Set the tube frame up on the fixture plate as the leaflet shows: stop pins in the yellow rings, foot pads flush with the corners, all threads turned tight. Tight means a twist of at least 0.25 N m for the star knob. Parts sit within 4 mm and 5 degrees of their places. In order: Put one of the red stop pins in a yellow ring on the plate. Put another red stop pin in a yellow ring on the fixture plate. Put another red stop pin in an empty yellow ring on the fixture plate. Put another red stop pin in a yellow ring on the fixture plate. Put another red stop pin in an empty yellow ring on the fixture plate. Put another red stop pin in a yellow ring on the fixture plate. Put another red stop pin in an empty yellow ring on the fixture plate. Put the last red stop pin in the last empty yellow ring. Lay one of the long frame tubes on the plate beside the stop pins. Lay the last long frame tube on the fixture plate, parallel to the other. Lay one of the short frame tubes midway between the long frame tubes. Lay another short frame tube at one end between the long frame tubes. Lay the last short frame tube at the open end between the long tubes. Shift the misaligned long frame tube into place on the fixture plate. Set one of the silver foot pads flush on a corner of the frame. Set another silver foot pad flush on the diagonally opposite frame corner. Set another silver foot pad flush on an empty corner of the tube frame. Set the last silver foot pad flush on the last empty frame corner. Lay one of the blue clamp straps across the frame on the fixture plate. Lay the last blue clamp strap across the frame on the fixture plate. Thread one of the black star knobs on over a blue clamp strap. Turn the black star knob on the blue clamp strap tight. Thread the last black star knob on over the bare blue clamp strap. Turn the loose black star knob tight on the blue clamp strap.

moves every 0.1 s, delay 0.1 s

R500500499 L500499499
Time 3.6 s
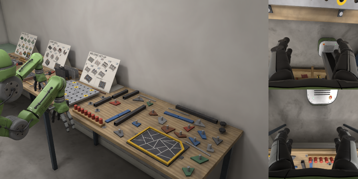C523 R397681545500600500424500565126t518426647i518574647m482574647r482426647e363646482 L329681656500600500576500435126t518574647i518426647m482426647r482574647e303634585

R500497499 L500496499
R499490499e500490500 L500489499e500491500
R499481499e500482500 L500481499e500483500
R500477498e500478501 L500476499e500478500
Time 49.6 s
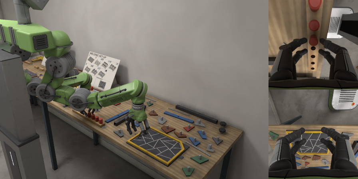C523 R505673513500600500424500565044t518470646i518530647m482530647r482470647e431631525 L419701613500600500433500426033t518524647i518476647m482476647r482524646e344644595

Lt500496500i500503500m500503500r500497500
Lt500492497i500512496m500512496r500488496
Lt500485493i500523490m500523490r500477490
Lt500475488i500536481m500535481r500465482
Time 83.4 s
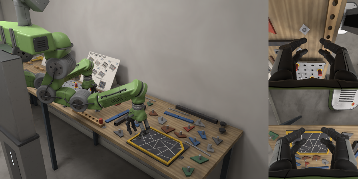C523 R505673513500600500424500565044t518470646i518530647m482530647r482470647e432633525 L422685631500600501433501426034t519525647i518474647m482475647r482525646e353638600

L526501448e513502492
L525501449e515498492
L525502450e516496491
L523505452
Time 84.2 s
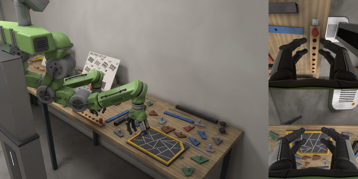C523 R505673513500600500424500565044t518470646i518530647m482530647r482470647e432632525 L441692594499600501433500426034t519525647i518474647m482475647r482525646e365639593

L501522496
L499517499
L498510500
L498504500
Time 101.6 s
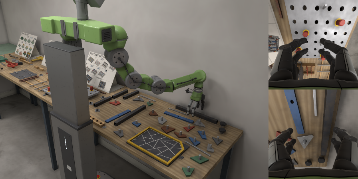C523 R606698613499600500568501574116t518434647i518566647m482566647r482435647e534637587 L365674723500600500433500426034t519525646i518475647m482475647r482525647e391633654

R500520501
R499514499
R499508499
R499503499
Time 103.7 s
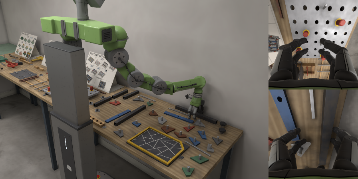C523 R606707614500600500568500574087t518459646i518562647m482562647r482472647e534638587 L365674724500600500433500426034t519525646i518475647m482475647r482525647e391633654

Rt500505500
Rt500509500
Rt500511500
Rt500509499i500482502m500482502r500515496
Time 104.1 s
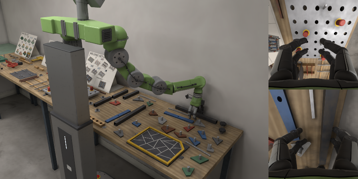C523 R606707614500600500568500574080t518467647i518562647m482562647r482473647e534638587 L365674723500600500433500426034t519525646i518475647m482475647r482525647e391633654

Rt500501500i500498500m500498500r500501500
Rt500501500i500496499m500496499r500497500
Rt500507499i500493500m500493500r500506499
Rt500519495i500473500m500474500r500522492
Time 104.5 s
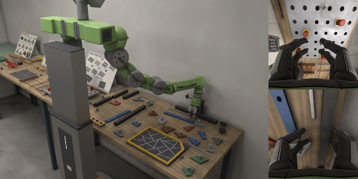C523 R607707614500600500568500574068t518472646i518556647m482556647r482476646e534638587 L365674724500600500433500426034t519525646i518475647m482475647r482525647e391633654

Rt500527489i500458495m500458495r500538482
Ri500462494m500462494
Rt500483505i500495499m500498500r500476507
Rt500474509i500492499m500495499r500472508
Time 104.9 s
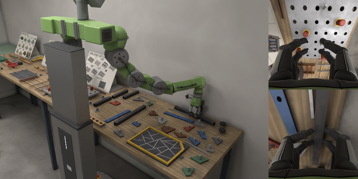C523 R607707614500600500568500573021t518496638i518533647m482531647r482495639e534638587 L365674724500600500433500426034t519525646i518475647m482475647r482525647e391633654

Rt500475508i500492499m500495500r500470508
Rt500492502i500492499m500496500r500488503
Rt500501500m500499500r500500499
Rr500505499
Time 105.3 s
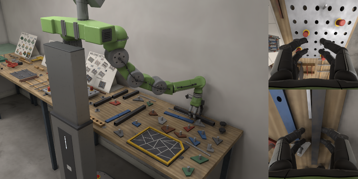C523 R607707614500600500568500574041t518470647i518527647m482526647r482468648e534638587 L365674724500600500433500426034t519525646i518475647m482475647r482525647e391633654

Rr500504499
Rt500503500i500497499m500497500r500503500
Rt500508500i500499500m500491500r500507500
Rt500512500m500488500r500512500
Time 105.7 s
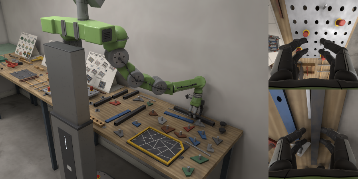C523 R607707614500600500568500574036t518474647i518527647m482526647r482473647e534638587 L365674724500600500433500426034t519525646i518475647m482475647r482525647e391633654

Rt500511500m500500499r500512500
Rt500505500m500501499r500505500
Rt500503500r500505500
Rt500505497i500489497m500485496r500508496
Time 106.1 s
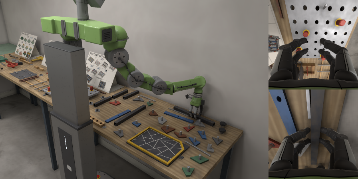C523 R607707614500600500568500574025t518486647i518527647m482525647r482484647e534638587 L365674724500600500433500426034t519525646i518475647m482475647r482525647e391633654

Rt500514493i500476491m500472490r500521490
Rt500522488i500463483m500460481r500531482
Rt500523488i500462482m500459479r500533480
R498497499t500523487i500464482
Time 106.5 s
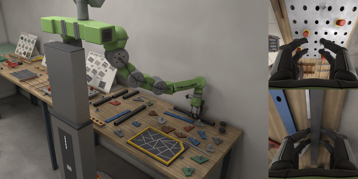C523 R607707614500600500568500574019t518488645i518523646m482521646r482487645e534638587 L365674724500600500433500426034t519525646i518475647m482475647r482525647e391633654

R498488499i500465483
R498475499
R498458499
R496446501
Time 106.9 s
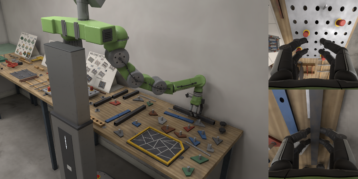C523 R606701614500600500568500574019t518488645i518523646m482521646r482487645e533637587 L365674724500600500433500426034t519525646i518475647m482475647r482525647e391633654

R487442508
R477448514
R466461521 L499500500
R458473526
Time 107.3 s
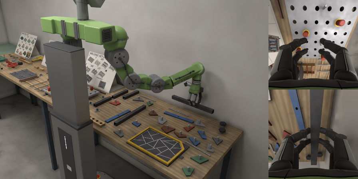C523 R599680618501600500568500574019t518488645i518523646m482521646r482487645e528634589 L365674723500600500433500426034t519525646i518475647m482475647r482525647e391633654

R452484528
R450491529e469501507 Le500501501
R450495529
R450496529
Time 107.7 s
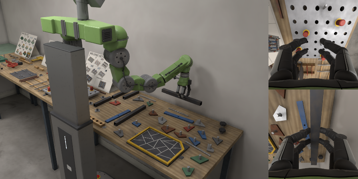C523 R579675630501600499568500574019t518488645i518523646m482521646r482487645e515636591 L365674724500600500433500426034t519525646i518475647m482475647r482525647e391633654

R450498529
R450497529
R450497529
R450497529501499501500
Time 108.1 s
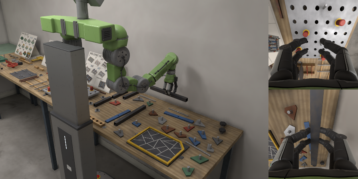C523 R558675642501600499568500574019t518488645i518523646m482521646r482487645e503639593 L365674724500600500433500426034t519525646i518475647m482475647r482525647e391633654

R450497529
R451497528
R451498528
R451498528
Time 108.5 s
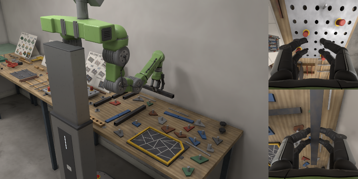C523 R537675655501600499567500574019t518488645i518523646m482521646r482487645e495640596 L365674724500600500433500426034t519525646i518475647m482475647r482525647e391633654

R451498528
R451498528
R452497527
R454497525
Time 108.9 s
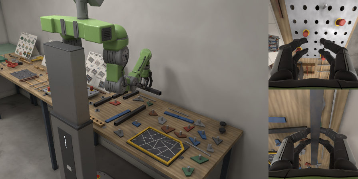C523 R516675667501600499567500574019t518488645i518523646m482521646r482487645e488640601 L365674724500600500433500426034t519525646i518475647m482475647r482525647e391633654

R462497520
R473498514
R487498507
hold
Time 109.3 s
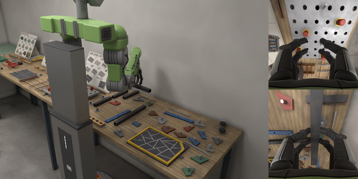C523 R501675676500600499567500574019t518488645i518523646m482521646r482487645e484640606 L365674724500600500433500426034t519525646i518475647m482475647r482525647e391633654

hold
hold
hold
hold
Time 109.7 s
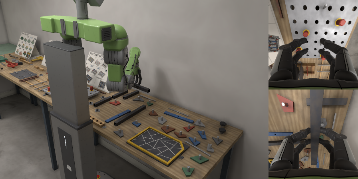C523 R501675676500600500567500574019t518488645i518523646m482521646r482487645e485640606 L365674724500600500433500426034t519525646i518475647m482475647r482525647e391633654

hold
hold
hold
B500501500
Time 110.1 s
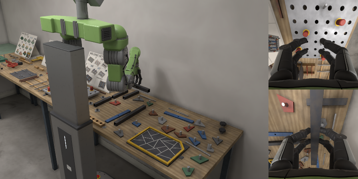C523 R501675676500600500567500574019t518488645i518523646m482521646r482487645e485640606 L365674724500600500433500426034t519525646i518475647m482475647r482525647e391633654

B498506500
B496512500
B494519500
B492525500
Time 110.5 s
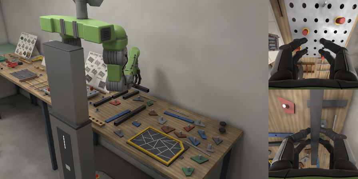C523 R497675677500600500567500574019t518488645i518523646m482521646r482487645e480640608 L361673725500600500433500426034t519525646i518475647m482475647r482525647e386633656

B490531500
B489537500
B487542500
B485546500
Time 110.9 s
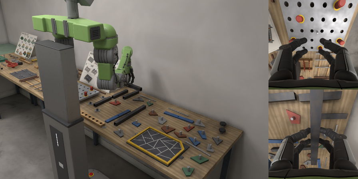C523 R482675684500600500567500574019t518488645i518523646m482521646r482487645e465640614 L346674732500600500433500426034t519525646i518475647m482475647r482525647e371633662

B484550500
B484553500
B483557500
B481559500
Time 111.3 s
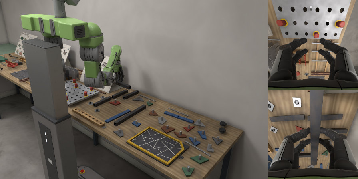C523 R460675693500600500567500574019t518488645i518523646m482521646r482487645e443640623 L324674741500600500433500426034t519525646i518475647m482475647r482525647e349633672

B481560500
B481561500
R500497498 B481561500
Rt500522488m500460478r500532481 B481560500
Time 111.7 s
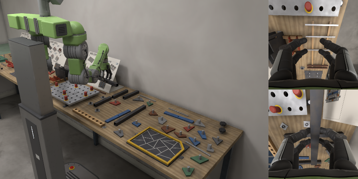C523 R434675704500600500567500574019t518488645i518523646m482521646r482487645e418640634 L298674752500600500433500426034t519525646i518475647m482475647r482525647e324633683

B481558500
B482556500
B483554500
B484551500
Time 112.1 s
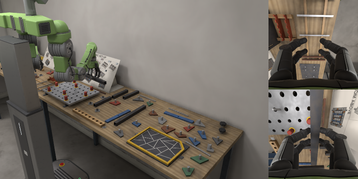C523 R410675714500600500567500574019t518488645i518523646m482521646r482487645e394640644 L274674762500600500433500426034t519525646i518475647m482475647r482525647e300633692

B485547500
B487542500
B489537500
B490531500
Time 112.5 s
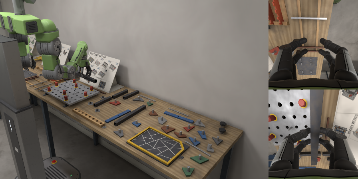C523 R392675722500600500567500574019t518488645i518523646m482521646r482487645e377640652 L256674770500600500433500426034t519525646i518475647m482475647r482525647e283633700

B492525500
B494519500
B496513500
B498507500
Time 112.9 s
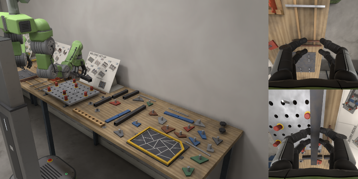C523 R384675725500600500567500574019t518488645i518523646m482521646r482487645e368640655 L248674773500600500433500426034t519525646i518475647m482475647r482525647e274633703

hold
hold
hold
hold
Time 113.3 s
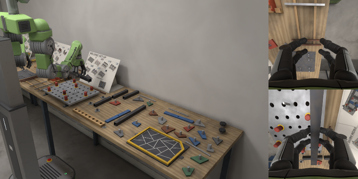C523 R384675726500600500567500574019t518488645i518523646m482521646r482487645e368640655 L248674773500600500433500426034t519525646i518475647m482475647r482525647e274633704

hold
R499499499
R502507498
R506515497e502509497
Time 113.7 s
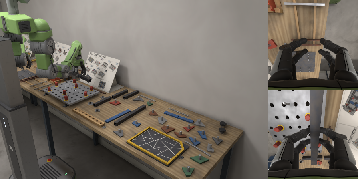C523 R384676726500600500567500574019t518488645i518523646m482521646r482487645e368641655 L247674774500600500433500426034t519525646i518475647m482475647r482525647e273633704

R506520496e501509495
R503520497e500508495
R501516498
R500511499
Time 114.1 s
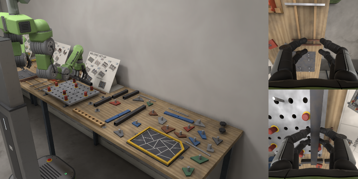C523 R386685725500600499567501574019t518488645i518523646m482521646r482487645e368645654 L248674773500600500433500426034t519525646i518475647m482475647r482525647e273633704

R499505499
R499502498
hold
hold
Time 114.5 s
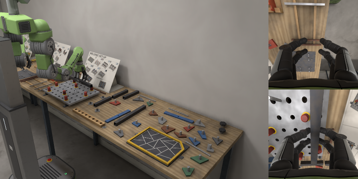C523 R385687725500600500567500574019t518488645i518523646m482521646r482487645e368646653 L247674774500600500433500426034t519525646i518475647m482475647r482525647e273633704

hold
R500498497501498500500
R499498496502497500500
R498498496502497501500
R498498497501497501500
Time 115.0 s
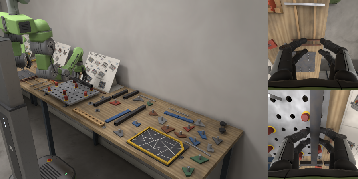C523 R385688725500600501565499576019t518488645i518523646m482521646r482487645e367647652 L248674774500600500433500426034t519525646i518475647m482475647r482525647e273633704

R500498498501498500500
R500498498
hold
hold
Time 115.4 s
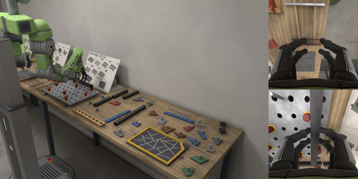C523 R385688724500600502563499578019t518488645i518523646m482521646r482487645e367647651 L248674774500600500433500426034t519525646i518475647m482475647r482525647e273633704

hold
R500505498
R500511498
R500514499
R500514499500500500500
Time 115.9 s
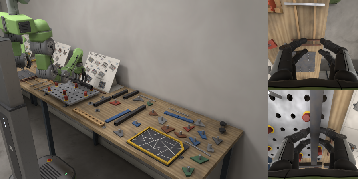C523 R385691724500600502563499578019t518488645i518523646m482521646r482487645e367649651 L248674773500600500433500426034t519525646i518475647m482475647r482525647e273633704

R500514499m500460477r500532482
R500512499
R501507499
R501501500
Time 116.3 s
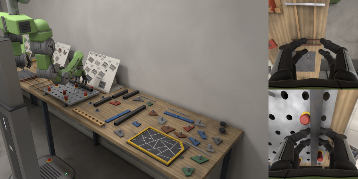C523 R385698724500600501563499577019t518488645i518523646m482521646r482487645e367652650 L248674774500600500433500426034t519525646i518475647m482475647r482525647e273633704

hold
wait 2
R501498499t500512495i500481494m500478491r500518492
Rt500501500i500499500m500499500r500501500
Rt500499500i500501500m500501500r500499500
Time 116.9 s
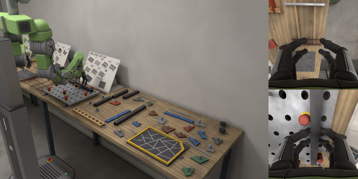C523 R385698725500600501563499577019t519488646i518523646m482521646r482486646e367652651 L248674773500600500433500426034t519525646i518475647m482475647r482525647e273633704

Rt500499500i500501500m500501500r500499500
Rt500499499i500502499m500502499r500499499
Rt500498499i500502499r500499499
Rt500488500i500508500m500508500r500489500
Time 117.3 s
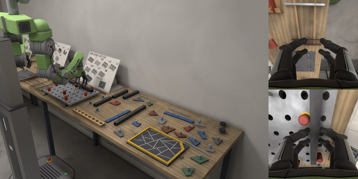C523 R385698725500600501563499577025t519484646i518525646m482524646r482483646e367652651 L248674773500600500433500426034t519525646i518475647m482475647r482525647e273633704

Rt500485501i500509501m500508501r500485501
Rt500489501i500506501m500505501r500489501
Ri500501500m500501500r500495500
R500498499i500498500
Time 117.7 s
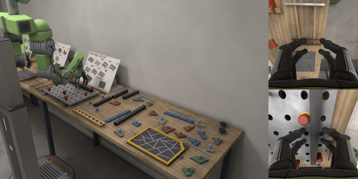C523 R385698725500600501563499577046t518471647i518533647m482530647r482470647e367652651 L248674773500600500433500426034t519525646i518475647m482475647r482525647e273633704

R500492499i500497500
R501483497
R508474491500495500500
R517468483500490500500
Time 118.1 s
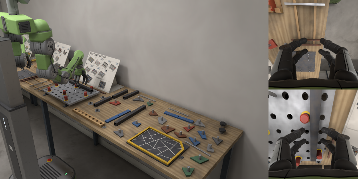C523 R387691723500600502561499579043t519471647i518530647m482529646r482470646e368649650 L247674774500600500433500426034t519525646i518475647m482475647r482525647e273633704

R528475473499487500500
R537485466499485500500
R541493462499484500500
R542497461499484500500
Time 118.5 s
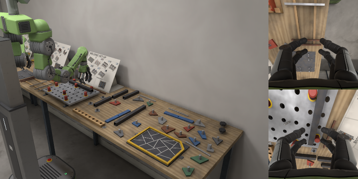C523 R401683711499600501543499590043t518471647i518530647m482529646r482470646e371645643 L248674773500600500433500426034t519525646i518475647m482475647r482525647e273633704

R542499461499484500500
R541500462499484500500
R541500461500484499500e507493485
R542500461500484499500e508491487 Le500500500
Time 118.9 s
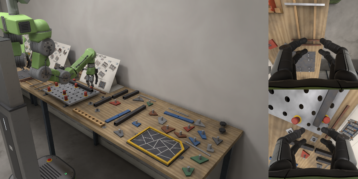C523 R419683695499600501520499598043t518471647i518530647m482529646r482470646e374643636 L248674773500600500433500426034t519525646i518475647m482475647r482525647e273633704

R542501461499484499500
R541501462499484499500
R541500461499484500500
R542499462500484499500
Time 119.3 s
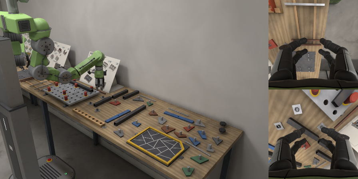C523 R437683679499600501496499600043t518471647i518530647m482529646r482470646e379640632 L248674773500600500433500426034t519525646i518475647m482475647r482525647e273633704

R542500462500484499500
R541500462499484499500
R541499462499484499500
R541499461500484499500
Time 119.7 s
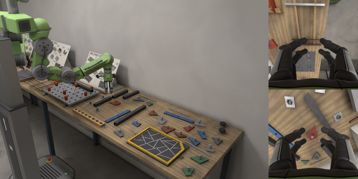C523 R455683663499600500473499596043t518471647i518530647m482529646r482470646e388637629 L248674773500600500433500426034t519525646i518475647m482475647r482525647e273633704

R541499461500484499500
R541499462499484499500
R541499463499484499500
R541499463500485499500
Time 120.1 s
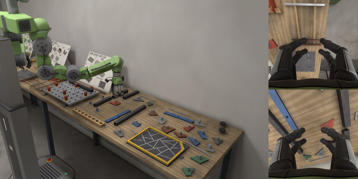C523 R473683646499600500450500587043t518471647i518530647m482529646r482470646e400632626 L248674773500600500433500426034t519525646i518475647m482475647r482525647e273633704

R540500463500485499500
R539501464500485499500
R535504468500486499500
R531506472500487498500
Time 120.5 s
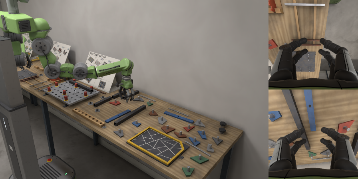C523 R490684631498600500433499574043t518471647i518530647m482529646r482470646e414626622 L248674773500600500433500426034t519525646i518475647m482475647r482525647e273633704

R524510478500490498500
R517513484500492499500
R509514491500494499500
R503513497
